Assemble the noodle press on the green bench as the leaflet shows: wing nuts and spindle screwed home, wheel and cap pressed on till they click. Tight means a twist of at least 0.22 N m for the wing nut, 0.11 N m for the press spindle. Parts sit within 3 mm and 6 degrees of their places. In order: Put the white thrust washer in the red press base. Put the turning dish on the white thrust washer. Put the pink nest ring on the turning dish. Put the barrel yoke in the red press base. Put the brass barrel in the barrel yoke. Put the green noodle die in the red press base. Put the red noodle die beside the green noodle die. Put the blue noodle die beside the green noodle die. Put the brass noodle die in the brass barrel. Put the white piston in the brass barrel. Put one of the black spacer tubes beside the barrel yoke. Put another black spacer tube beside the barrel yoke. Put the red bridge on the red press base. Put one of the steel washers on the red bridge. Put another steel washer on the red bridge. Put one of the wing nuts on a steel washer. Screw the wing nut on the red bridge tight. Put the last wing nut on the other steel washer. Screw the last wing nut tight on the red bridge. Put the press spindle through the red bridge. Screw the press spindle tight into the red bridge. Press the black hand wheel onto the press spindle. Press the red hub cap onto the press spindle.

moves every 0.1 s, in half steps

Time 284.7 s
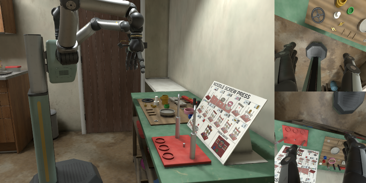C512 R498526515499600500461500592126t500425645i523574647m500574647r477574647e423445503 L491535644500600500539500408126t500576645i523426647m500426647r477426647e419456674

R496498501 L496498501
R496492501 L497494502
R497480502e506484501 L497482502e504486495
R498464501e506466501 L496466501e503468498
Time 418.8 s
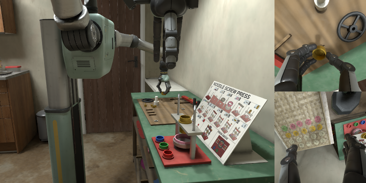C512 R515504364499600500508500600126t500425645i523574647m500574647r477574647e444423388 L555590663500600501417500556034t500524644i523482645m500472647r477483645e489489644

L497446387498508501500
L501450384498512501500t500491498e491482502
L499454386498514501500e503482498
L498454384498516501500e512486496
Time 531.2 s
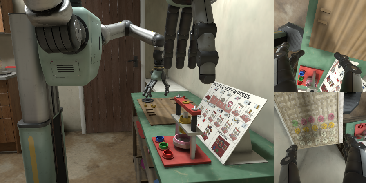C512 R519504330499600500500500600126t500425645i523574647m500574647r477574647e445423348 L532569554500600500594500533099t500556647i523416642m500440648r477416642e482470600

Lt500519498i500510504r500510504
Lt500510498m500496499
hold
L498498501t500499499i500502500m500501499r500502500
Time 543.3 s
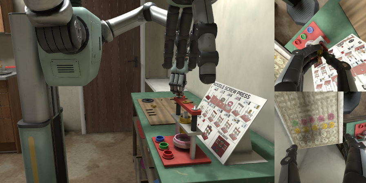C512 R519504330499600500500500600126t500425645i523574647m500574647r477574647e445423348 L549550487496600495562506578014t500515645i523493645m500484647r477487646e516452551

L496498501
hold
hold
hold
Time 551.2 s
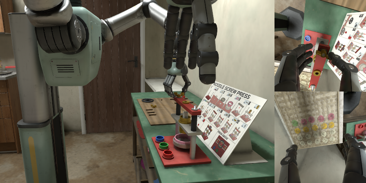C512 R519504330499600500500500600126t500425645i523574647m500574647r477574647e445423348 L546552486500600500596500527043t500532645i523471646m500471647r477471646e515448548

hold
hold
L501498502500516500500t500497500i500503500m500504499r500503500
L504498502500532500500t500496500i500504500m500506500r500505500
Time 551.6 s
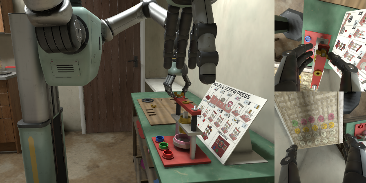C512 R519504330499600500500500600126t500425645i523574647m500574647r477574647e445423348 L547551486500600500598500519041t500531645i523473646m500473646r477472646e515448547

L505498504500538500500t500495500i500504500
L505498504500540500500t500495500i500504500m500505500r500505500
L504498502500540500500t500496500i500504500r500504500
L504498502500540500500t500496500e496488488
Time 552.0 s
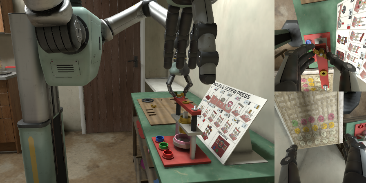C512 R519504330499600500500500600126t500425645i523574647m500574647r477574647e445423348 L548551487500600500600500493031t500526645i523477646m500478647r477477646e515446546

L501498502500548500500t500498500i500501500m500502500r500501500
L498498501500560500500t500494498i500502499m500504499r500503499
L498498501499564498500t500491498i500504499m500506499r500504499
L498498501499564498500t500495499i500502500m500503500r500502500
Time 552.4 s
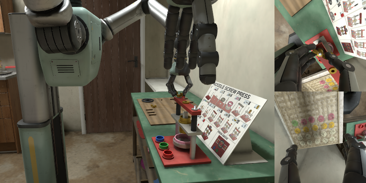C512 R519504330499600500500500600126t500425645i523574647m500574647r477574647e445423348 L549551486500600500585500447023t500521644i523480645m500481646r477481646e514444544

L497498502500564500500r500501500
L496498505500564500500i500500501
L497498502498564501500t500499500m500500499e502500499
L498498504500562500500
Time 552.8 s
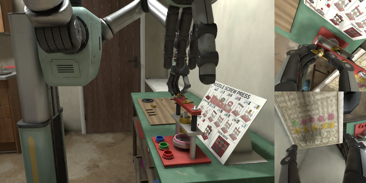C512 R519504330499600500500500600126t500425645i523574647m500574647r477574647e445423348 L549551486500600500550500414023t500521644i523480646m500481646r477481646e513442543

L498500504500558500500
L498498504500554500500
L497498502500550500500t500499500m500499501r500499501e504510505
L498498504500550500500
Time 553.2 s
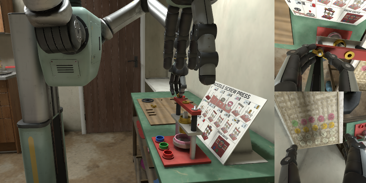C512 R519504329499600500500500600126t500425645i523574647m500574647r477574647e445423348 L549551486500600500512500401024t500522644i523480646m500480646r477481646e513442543

L498498504500550500500t500499500i500499500
L498498504500550500500t500499500
L497500502500550500500t500499500e502502496
L498500501500550500500t500499500e506512505
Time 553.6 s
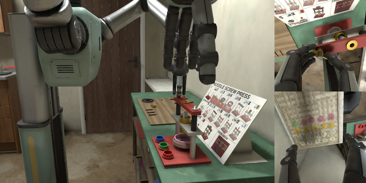C512 R519504329499600500500500600126t500425645i523574647m500574647r477574647e445423348 L549551486500600500474500403025t500522645i523480647m500480647r477480647e513441542

L498500504498550501500m500499500
L498500504500548500500r500499500
L498500504500538500500
L498498501500526500500t500499500
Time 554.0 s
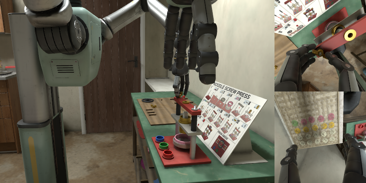C512 R519504330499600500500500600126t500425645i523574647m500574647r477574647e445423348 L549551487500600500447500415026t500523645i523480647m500480647r477479647e513441542

L498500501500520500500e504504499
L498500504500518500500
L498498504500494500500e499498496
hold
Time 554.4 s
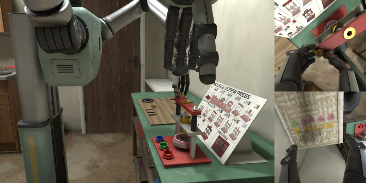C512 R519504330499600500500500600126t500425645i523574647m500574647r477574647e445423348 L549551487500600500445500417026t500523645i523480647m500480647r477479647e513441542

hold
hold
hold
L497476502
L498456507t500501500i500498500m500498500r500499500
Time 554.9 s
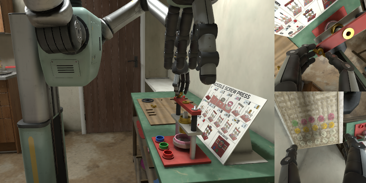C512 R519504330499600500500500600126t500425645i523574647m500574647r477574647e445423348 L549548487500600500445500417027t500523646i523479647m500479647r477479647e512440542

L493454528500498500500t500502499i500497500m500498500r500497500
L488468554500496500500i500497500m500497500e481496552
L485492586499486498500e481518582
L483514610498470501500t500501500e481542604
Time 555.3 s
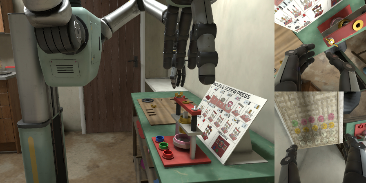C512 R518504329499600501500499600126t500425645i523574647m500574647r477574647e445423348 L547544501500600500452500412032t500525645i523477647m500476647r477476647e507439554

L482526619498452501500e473548608
L482530619500436500500
L481530607503428500500
L482530596503424500500
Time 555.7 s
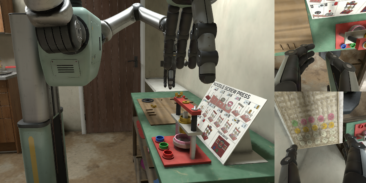C512 R519504330499600500500500600126t500425645i523574647m500574647r477574647e445423348 L543550526500600500499500400032t500525645i523476647m500476647r477476647e499448576

L484530589500422500500
L486530585500422500500
L487528580502424499500e465530544
L488528577503424500500e467530540
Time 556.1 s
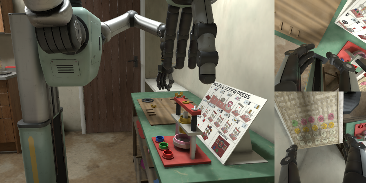C512 R519504330499600500500500600126t500425645i523574647m500574647r477574647e445423348 L541557544500600499556499417032t500525645i523476647m500476647r477476647e491457589

L488528574501424502500e467544542
L487530572500424500500e466550541
L486530571502424499500
L487530572502424499500
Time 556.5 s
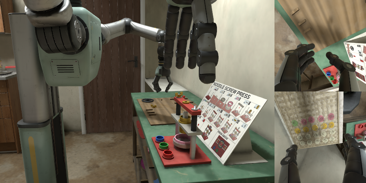C512 R519504330499600500500500600126t500425645i523574647m500574647r477574647e445423348 L539563558500600499589499455032t500525645i523476647m500476647r477476647e482466598

L487532572501422502500
L488536574501422502500
L488538577502422499500
L486540578502424499500
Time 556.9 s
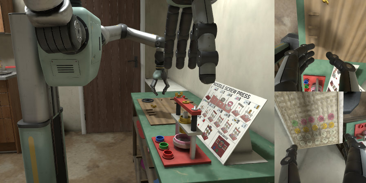C512 R519504330499600500500500600126t500425645i523574647m500574647r477574647e445423348 L536572577500600499598500521032t500525645i523476647m500476647r477476647e474474604

L485544584502424499500
L486548591500426500500e471540514
L483554598500432500500e474540512
L481558602503440500500e480534510
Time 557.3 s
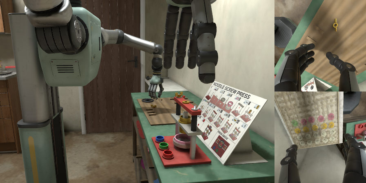C512 R519504330499600500500500600126t500425645i523574647m500574647r477574647e445423348 L533584598500600499573501569032t500525645i523476647m500476647r477476647e467483608

L483556598502458499500e490528503
L485550586502474499500
L487540570502488499500
L490532553
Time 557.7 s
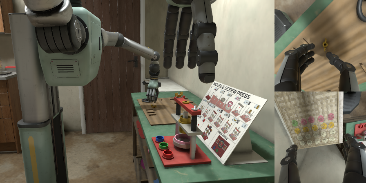C512 R519504330499600500500500600126t500425645i523574647m500574647r477574647e445423348 L531594614500600499560501580032t500525645i523476647m500476647r477476647e466487608

L494522535
L496512521
L496504508
hold
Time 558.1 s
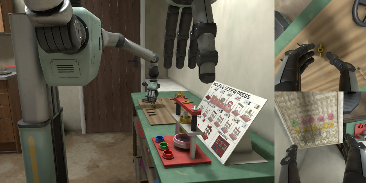C512 R519504330499600500500500600126t500425645i523574647m500574647r477574647e446423348 L530597620500600500560500580032t500525645i523476647m500476647r477476647e466488608

hold
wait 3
L499498498
L499498496
hold
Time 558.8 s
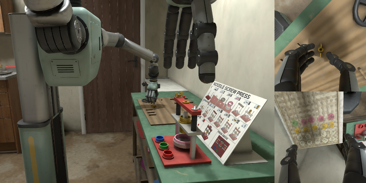C512 R519504330499600500500500600126t500425645i523574647m500574647r477574647e446423348 L530597619500600500560500580032t500525645i523476647m500476647r477476647e466488608

hold
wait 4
L502512499500498500500
L504528499500496500500
L503534500
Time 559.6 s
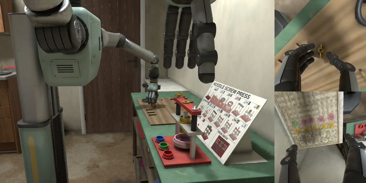C512 R518504330499600500500500600126t500425645i523574647m500574647r477574647e446423348 L531601619500600500559500581032t500525645i523476647m500476647r477476647e469489607

L501530502500498500500t500498500i500502500m500502500r500502500
L500522500t500495500i500505500m500506500r500506500
L499512498t500492500i500508500m500509500r500509500
L497504500t500490500i500510500m500511500r500511500
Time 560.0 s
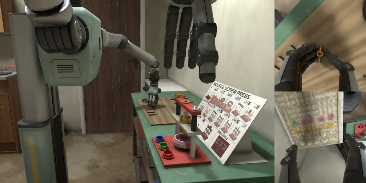C512 R519504330499600500500500600126t500425645i523574647m500574647r477574647e445423348 L531606619500600499558501581024t500522645i523480647m500481647r477481647e471491606

L497500500t500495500i500505500m500506500r500506500
Li500505500r500505500
Lt500501500i500505500m500501499r500506500
Li500505500r500506500
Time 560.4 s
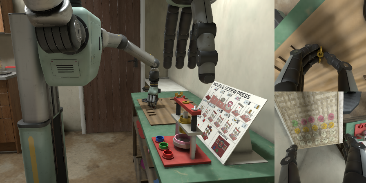C512 R519504330499600500500500600126t500425645i523574647m500574647r477574647e445423348 L531606619500600500558500581016t500518645i523487647m500484648r477488647e471491606

Li500505500r500506500
Li500505500r500505500
Li500505500r500502500
Lt500494498i500502499m500503499r500503498
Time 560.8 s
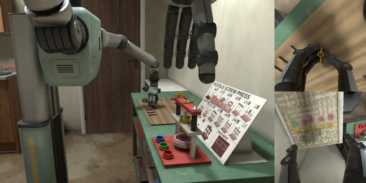C512 R519504330499600500500500600126t500425645i523574647m500574647r477574647e446423348 L531606619500600499558500581018t500520645i523492647m500485647r477493648e471491606

Lt500489496i500503498m500505498r500505497
Lt500485494i500504497m500507497r500507496
Li500505497
Lt500487495i500506497
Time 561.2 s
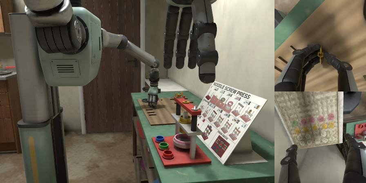C512 R519504330499600500500500600126t500425645i523574647m500574647r477574647e446423348 L531607619500600499558500581014t500517644i523492646m500486646r477494646e471491606

Lm500507498r500506498
hold
hold
L499474498
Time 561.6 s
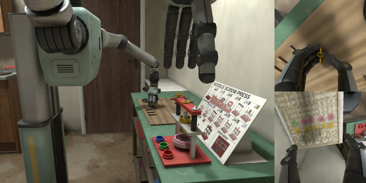C512 R519504330499600500500500600126t500425645i523574647m500574647r477574647e445423348 L531606619500600500558500581014t500517644i523492646m500485646r477494647e471491606

L498452494
L501442474
L504446455
L507462450
